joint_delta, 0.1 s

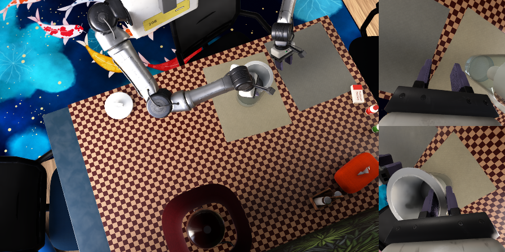R joints 59 -2 -67 87 -128 80 32, 495 181 996, 17 44 -88, 71 -67 -20, 20. L joints 33 78 -60 122 42 -55 -120, 436 400 913, 49 0 -87, 7 -100 4, 42. Torso joints 386. Base. Camera 803 -315 2297, -23 13 -96, 51 86 0

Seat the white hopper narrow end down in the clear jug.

R497501499499501498498480 L499501500501499500501500 B500500500
